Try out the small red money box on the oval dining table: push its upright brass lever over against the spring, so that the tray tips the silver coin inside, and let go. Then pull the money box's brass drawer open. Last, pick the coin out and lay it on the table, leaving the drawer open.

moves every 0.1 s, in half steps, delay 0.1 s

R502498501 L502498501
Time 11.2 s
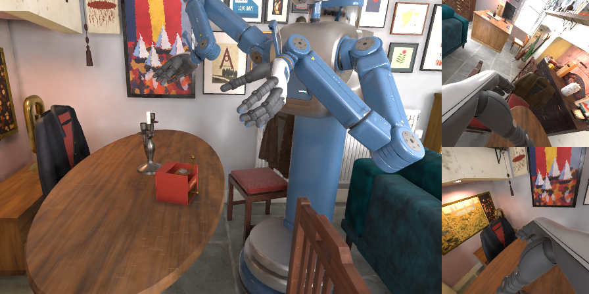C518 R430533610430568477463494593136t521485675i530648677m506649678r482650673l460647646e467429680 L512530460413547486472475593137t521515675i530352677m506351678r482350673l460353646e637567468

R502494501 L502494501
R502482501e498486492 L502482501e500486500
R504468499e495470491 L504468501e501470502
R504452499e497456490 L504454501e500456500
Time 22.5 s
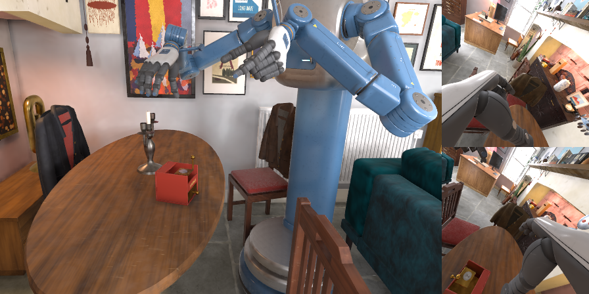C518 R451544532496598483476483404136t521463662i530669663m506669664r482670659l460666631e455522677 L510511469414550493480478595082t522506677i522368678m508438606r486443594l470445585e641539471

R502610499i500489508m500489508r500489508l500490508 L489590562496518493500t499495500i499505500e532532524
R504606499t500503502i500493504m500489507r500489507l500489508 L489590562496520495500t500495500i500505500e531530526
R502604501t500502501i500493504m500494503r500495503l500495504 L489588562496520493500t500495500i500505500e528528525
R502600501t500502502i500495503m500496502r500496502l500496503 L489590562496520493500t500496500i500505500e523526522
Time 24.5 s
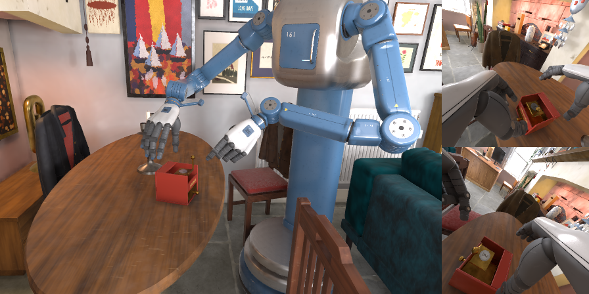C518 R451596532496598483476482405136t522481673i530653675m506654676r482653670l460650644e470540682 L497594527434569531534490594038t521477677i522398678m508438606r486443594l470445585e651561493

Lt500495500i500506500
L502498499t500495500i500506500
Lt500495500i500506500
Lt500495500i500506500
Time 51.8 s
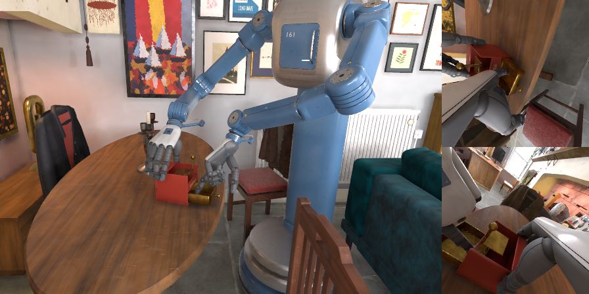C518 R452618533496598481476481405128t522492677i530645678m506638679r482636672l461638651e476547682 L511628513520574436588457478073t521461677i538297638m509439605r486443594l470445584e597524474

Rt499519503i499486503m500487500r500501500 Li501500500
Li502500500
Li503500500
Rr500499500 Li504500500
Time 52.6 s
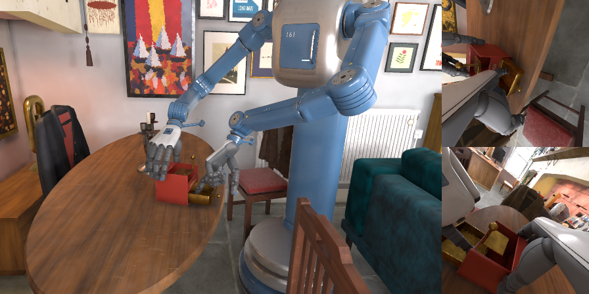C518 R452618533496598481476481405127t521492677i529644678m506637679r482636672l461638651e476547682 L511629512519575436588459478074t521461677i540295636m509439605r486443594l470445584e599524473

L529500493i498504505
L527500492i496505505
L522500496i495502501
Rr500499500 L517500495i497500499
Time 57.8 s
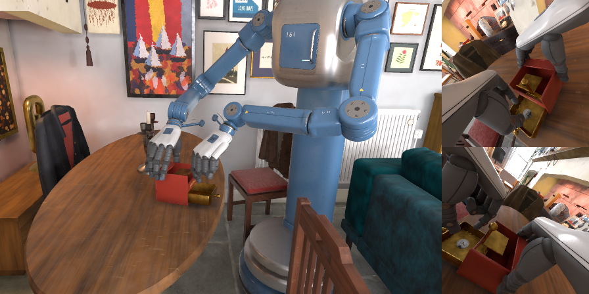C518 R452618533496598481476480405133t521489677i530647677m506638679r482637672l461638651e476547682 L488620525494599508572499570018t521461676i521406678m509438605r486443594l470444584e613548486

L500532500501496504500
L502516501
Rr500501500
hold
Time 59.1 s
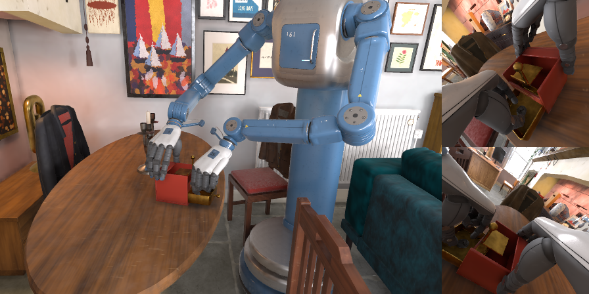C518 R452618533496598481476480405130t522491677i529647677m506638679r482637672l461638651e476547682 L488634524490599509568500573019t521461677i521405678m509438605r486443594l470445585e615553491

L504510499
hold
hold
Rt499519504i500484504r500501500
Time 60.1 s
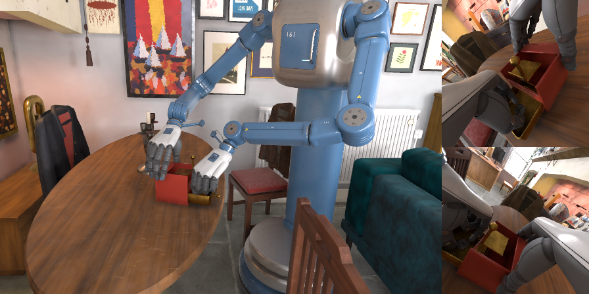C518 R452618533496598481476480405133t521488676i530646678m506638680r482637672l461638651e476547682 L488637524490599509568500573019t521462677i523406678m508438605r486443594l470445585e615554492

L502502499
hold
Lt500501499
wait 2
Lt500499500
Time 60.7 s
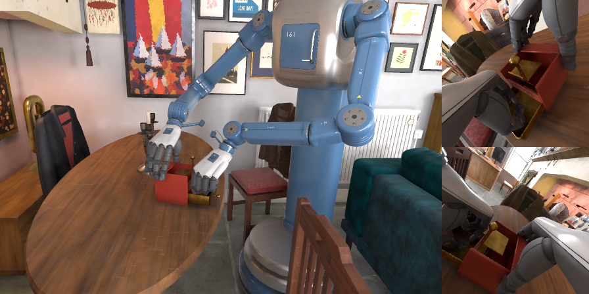C518 R452618533496598481476480405133t521488676i530647678m506638680r482637672l461638651e476547682 L488637524490599509568500573019t521462676i523406678m508438605r486443594l470445585e615554492

Lt500497500i499503500
L504502501t500497501
Li499503500m501500500
Lt500496500i499504500
L502502499t500495500i500504500
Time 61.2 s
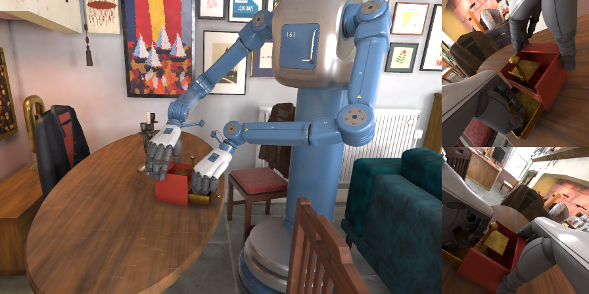C518 R452618533496598481476480405133t521488676i530647678m505638680r482637672l461638651e476547682 L488637524490599509568500573016t521460677i522408678m509438605r486443594l470445585e615554492

Li500504500
Lt500495500i500505500
Lt500495500i500505500
Lt501494500i501505500
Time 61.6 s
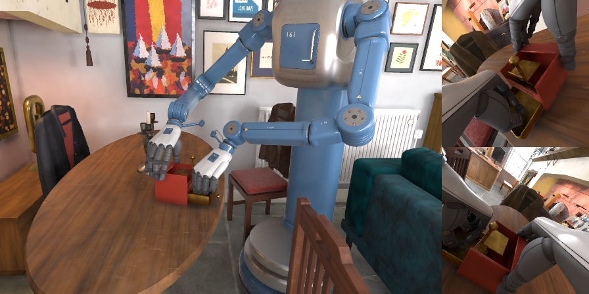C518 R451618533496598481476480405133t521488676i530647678m505638680r482637672l461638651e476547682 L488637524491599510568499573010t521457677i522414678m509438605r486443594l470445585e615554492

Lt501494500i501505500
L504502499t501493499i501505500
Lt500493499i500505500
Lt500494500i500505500
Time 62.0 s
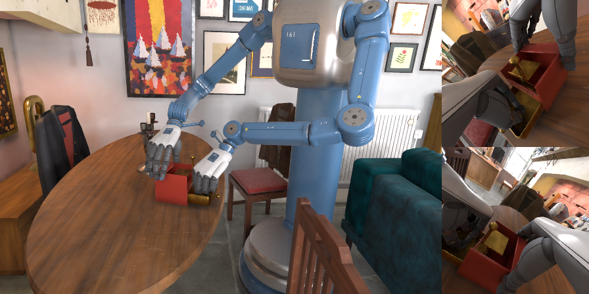C518 R451618533496598481476480405133t521489676i530647678m505638680r482637672l461638651e476547682 L488636524490599509568500573001t522451677i523419678m509438605r486443594l470445585e615554492

Lt500498500i501506500
Li501504499
Lt500495498i501505498m500500498r500500497l500500498
L502502501m500501495r500500496l501500496
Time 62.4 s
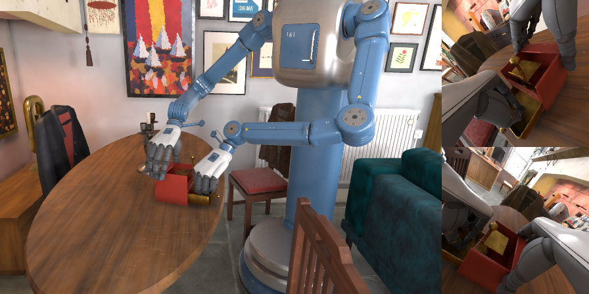C518 R451618533496598481476480405133t521489676i530647678m505638680r482637672l461638651e476547682 L488636524490599509568500573000t522450677i523422679m509438605r486443594l470445585e615554492

Lr500500496
Lm500500495r500500496l501499496
hold
Lm500499497r500499497l500499497
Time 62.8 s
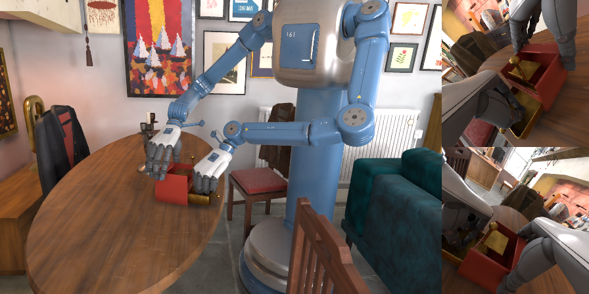C518 R452618533496598481476480405133t521489676i530647678m505638680r482637672l461638651e476547682 L488636524490599509568500573000t521449677i523421679m509438599r486443589l470444580e615554492

hold
Lm500500498r500499498
L504496499501500502500
L504492499
L502484499
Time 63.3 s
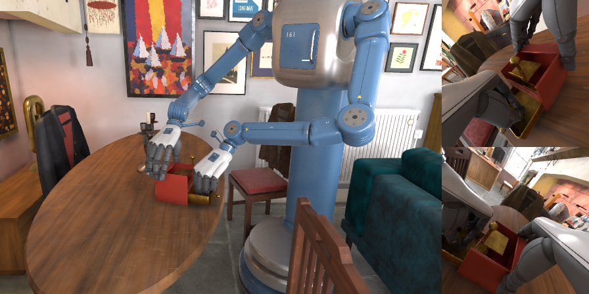C518 R452618533496598481476480405133t521489676i530647678m505638680r482637672l461638651e476547682 L488636524490599509568500573000t521449677i523421679m509438596r486442586l470443578e615554492

L502476501
L502472501
L502474501
L500484500
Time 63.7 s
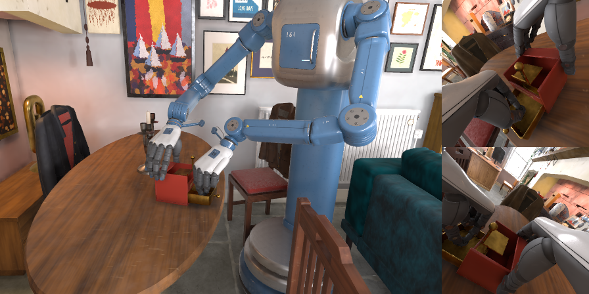C518 R452618533496598481476480405133t521489677i530647678m505638680r482637672l461638651e476547682 L488632524489599509568500573000t521449677i523421679m509438596r486442586l470443578e616554491

L502492499
hold
hold
L502494499
L502488499
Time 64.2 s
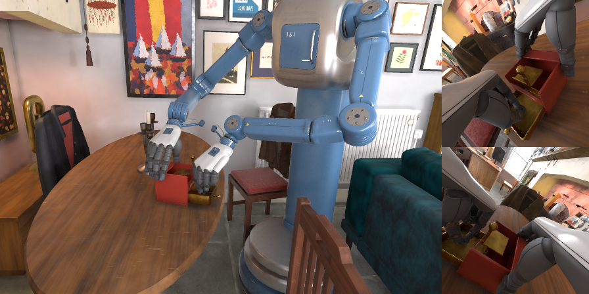C518 R452618533496598481476480405133t521489677i530647678m505638680r482637672l461638651e476547682 L488631524489599509568500573000t521449677i523421679m509438596r486442586l470443578e616553491

L502478499
Rt500522504i499484504m501487499r500499501 L501472498e493488490
Ri499483504r501500500 L499472490e492486486
L498476480e494484485
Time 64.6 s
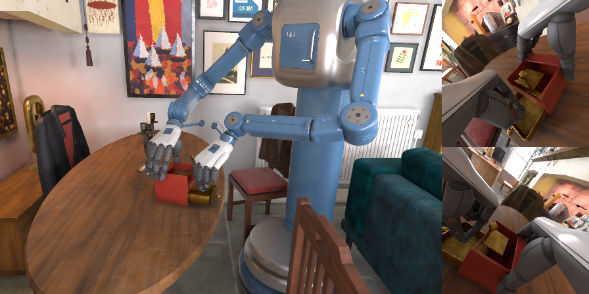C518 R452618533496598481476480405130t522491677i529647678m506638680r482637673l461638651e476547682 L488627523489599509568500573000t521449677i523421679m509438596r486442586l470443578e616552490

Rm501486499r500498500 L496482466e497486484
L495490454e499484484
Rr500500501 L492498444e499484484
L490496438e499482482
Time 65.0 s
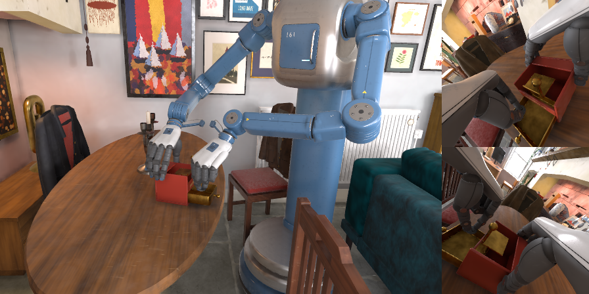C518 R452618533496598481476480405128t522492677i529645678m506638679r482636673l461638651e476548682 L486624516490599509568500573000t521449677i523421679m509438596r486442586l470443578e616550486

L489496434e499482482
Rr500498500 L489496434e497482482
L490498436e495482485
L491500442e495486489
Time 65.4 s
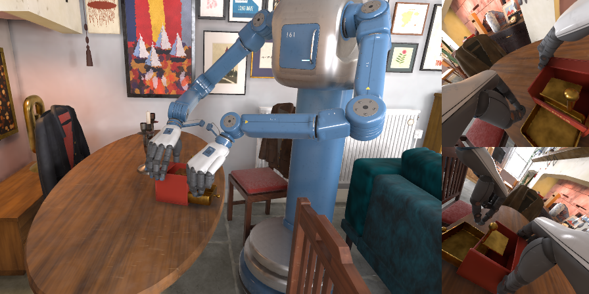C518 R452618533496598481476480405128t522492677i529645678m506638679r482636673l461638651e476547682 L484624503490599510568500573000t521449677i523421679m509438596r486442586l470443578e616546482

L491508455e491492497
L488516468e487498504
L484526482e481504512
L483532491e476510518
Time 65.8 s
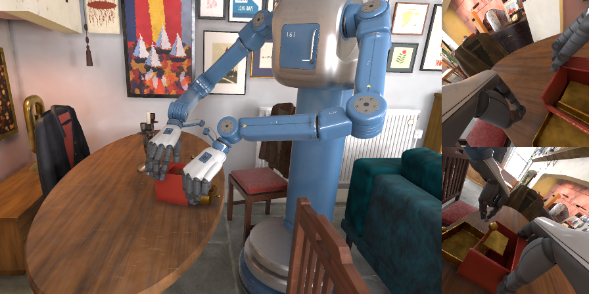C518 R452618533496598481476480405128t522492677i529645678m506637679r482635673l461638651e476547682 L481627494490599510568500573000t521449677i523421679m509438596r486442586l470443578e615544481

L485538498e475512522
L487536504
L491532505
L495524504
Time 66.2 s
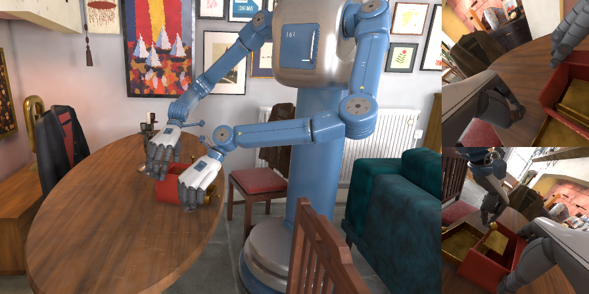C518 R452618533496598481476480405128t522492677i529645678m506637679r482635673l461638651e476547682 L477634494490599510568500573000t521449677i523421679m509438596r486442586l470443578e611545484

L499518502
L501514502
L502512499
L502508499
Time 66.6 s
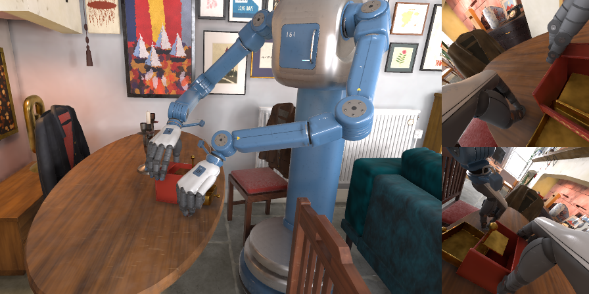C518 R452618533496598481476480405128t522492677i529645678m506637679r482635673l461638651e476547682 L476639494490599510568500573000t521449677i523421679m509438596r486442586l470443578e610547487

hold
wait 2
Rt499510502i500492502m500493500 Lt500497499i500502499m500500501r500500501l500500501
Rt500501500i500499500m500500501r500500501 Lt500504500i499494500m500500503r500500503l500500502
Rt500499500i500501500m500501500r500501500 Lt500512500i498484500m499498505r499499505l501501506
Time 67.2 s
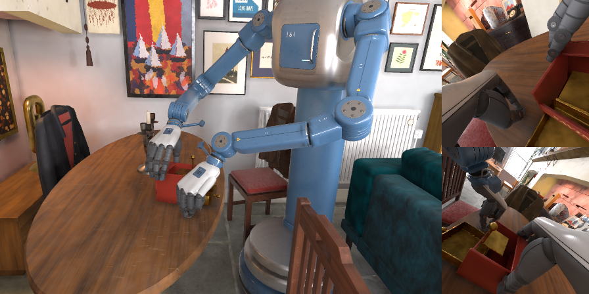C518 R452618533496598481476480405129t522491677i529645678m506638679r482635673l461638651e476547682 L476640494489599509568500573000t521449677i523421679m509438597r486442586l469443578e610548487

Rr500501500l500501499 Lt500515500i498481500m499498505r499499505l501501506
Ri500500501m500500499r500502500l500502499 Lt500515500m500500503r500500503l501501504
Rt500502501i500499501m500501500r500502500 Lt501511500i500494500m500500502r500501502
Rt500499499i500502499m500505500r500505500l499507497 Lm500501502l500500501
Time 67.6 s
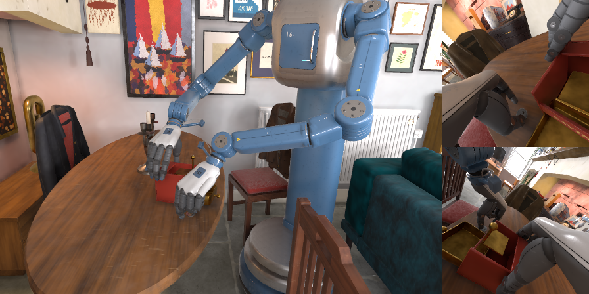C518 R452618533496598482476481405136t522487676i530649677m506640679r482637674l461637651e476547682 L476640494489599509568500573024t521465677i521403678m509437602r486442592l470444584e610548488

Rt500494497i500506496m500513497r500512499l499511494 Lr500501502
Rt500494497i500507496m500513497r500515497l500507496 Lr500501501
Rt500496497i500507495m500508497l500507495 Lt500500499m500501502
Rt500496497i501507495m500502499l500504497 Lt499499500
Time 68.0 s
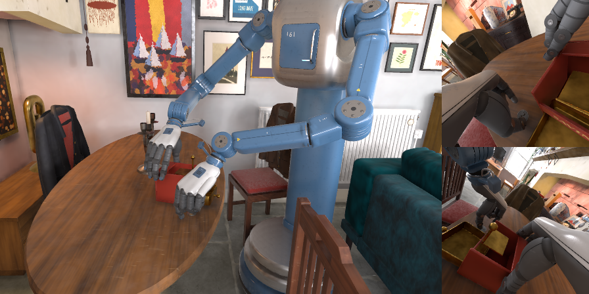C518 R452618533496598482476482405136t522479672i529653675m506653676r482651672l460647646e476547681 L476640494489599509568500573028t522469677i522403678m509437604r486443594l470444585e610548488

Rt502494497i500502497 Lt499498500
Rt500495497i500498501 Lt499498500
Rt500503500i500495504 Lt500497500
Rt499506502
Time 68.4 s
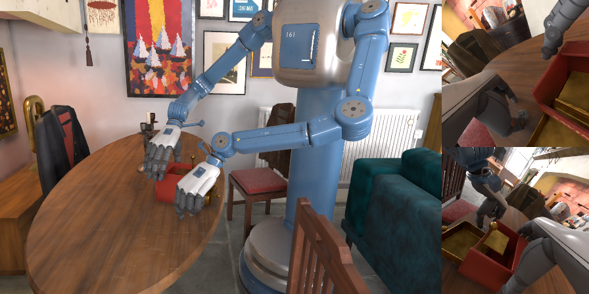C518 R452619533496598483476482405136t523473669i530656672m506653676r482654671l460650643e476547681 L476640494489599509568500573026t521467676i522402678m509438606r486443594l470444585e610548487

Rt499507504 Lt500497500
Ri500498500 L502494501
L502482501
R502490501 L504466499
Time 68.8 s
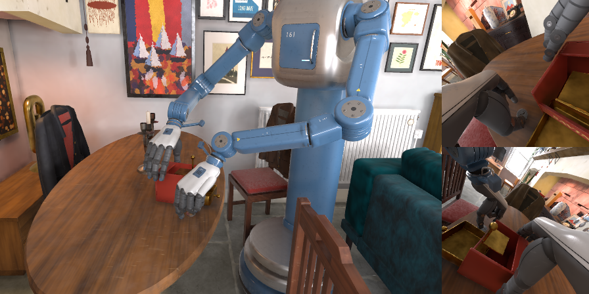C518 R452619533496598483476482405136t521480673i530652675m506653676r482654671l460650643e476547681 L476639494489599509568500573023t521464676i522402678m509438606r486443594l470444585e610548487

R502476499 L508450498e500482479
R504458499 L513434496t500501500e508474471
R504440499 L524418495e516470464
R505426503 L531406493e524468462
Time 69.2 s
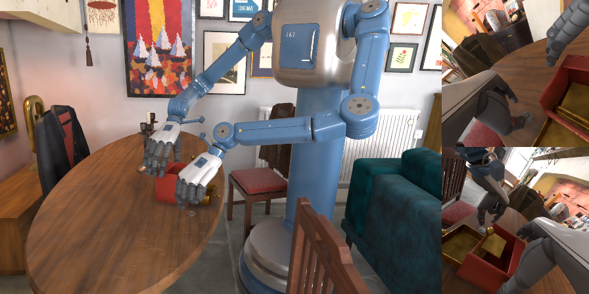C518 R452613533496598483476482405136t521481673i530652675m506653676r482654671l460650643e475546682 L478628493489599509568501574023t521464676i522402678m509438606r486443594l470444585e612545483

R511418509 L533402492502500499500e525466459
R522416519 L533402492e522466462
R532418530 L531410493e519466465
R530430531 L526424495e513470473
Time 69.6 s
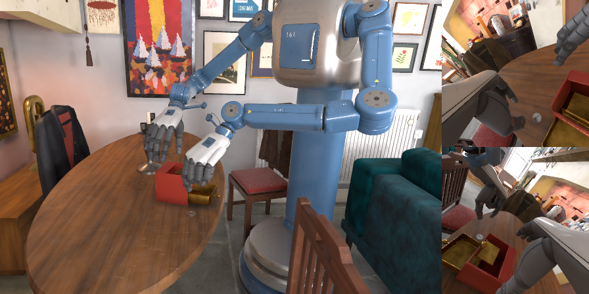C518 R454597536495598482476482405136t521481673i530652675m506653676r482654671l460650643e472541685 L484609492488599509567501574024t521465676i522402678m509438606r486443594l470444585e619539475

R524452526 L518446497e505478482
R517474514 L512470499
hold
R504496499 L502496499
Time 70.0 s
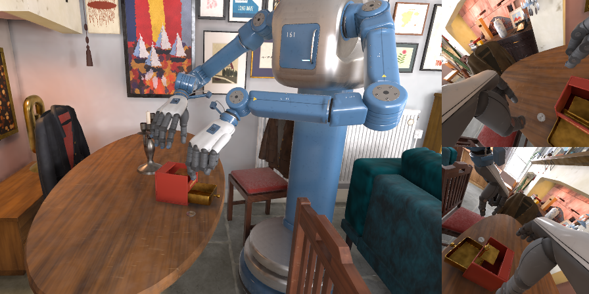C518 R458588540495598482476482405136t521481673i530652675m506653676r482654671l460650643e470537691 L487600491489599509568501574024t521465676i522402678m509438606r486443594l470444585e622534471

hold
hold
hold
hold
R503498503 L504496501
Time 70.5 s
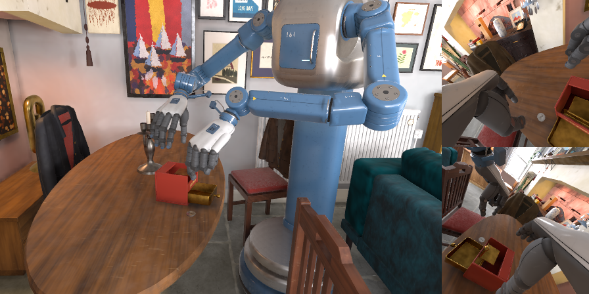C518 R458588540496598483476482405136t521481673i530652675m506653676r482654671l460650643e470536691 L487600491489599510568500574024t521465676i522402678m509438606r486443594l470444585e622534471

hold
hold
L502498501
hold
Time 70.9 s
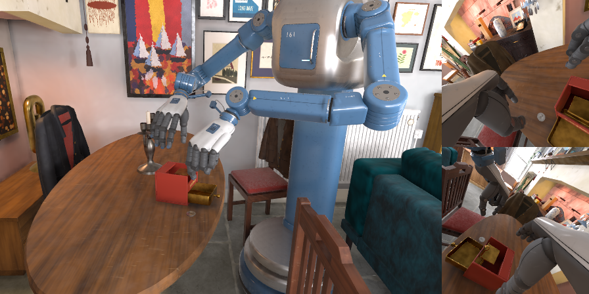C518 R458588541496598483476482405136t521481673i530652675m506653676r482654671l460650643e470536691 L487600491489599510568500574024t521465676i522402678m509438606r486443594l470444585e622534471

hold
hold
hold
hold
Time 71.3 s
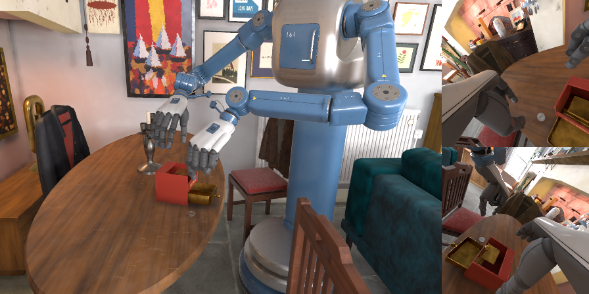C518 R458588541496598483476482405136t521481673i530652675m506653676r482654671l460650643e470536691 L487600491489599510568500574024t521465676i522402678m509438606r486443594l470444585e622534471

hold
hold
hold
hold
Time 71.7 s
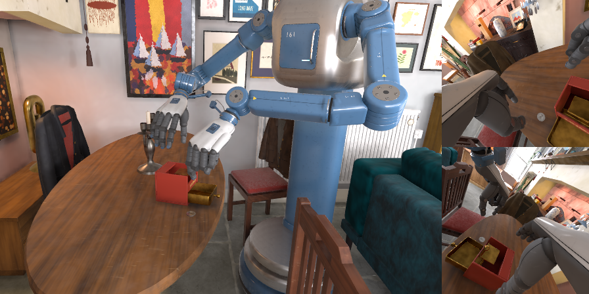C518 R458588541496598483476482405136t521481673i530652675m506653676r482654671l460650643e470536691 L487600491489599510568500574024t521465676i522402678m509438606r486443594l470444585e622534471

done
